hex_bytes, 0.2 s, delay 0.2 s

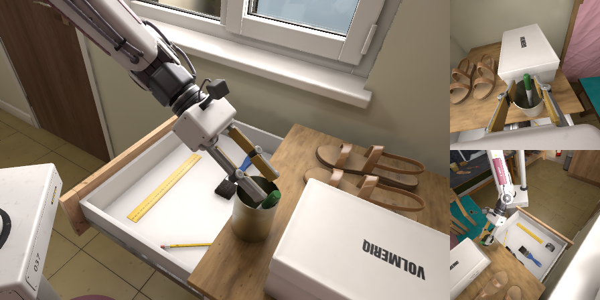R 93 357 337, 72 55 -42, -50 0 -87, 46. Camera 626, 5 65 76, 100 -7 0

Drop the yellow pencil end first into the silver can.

8217FF6A687578779DADB
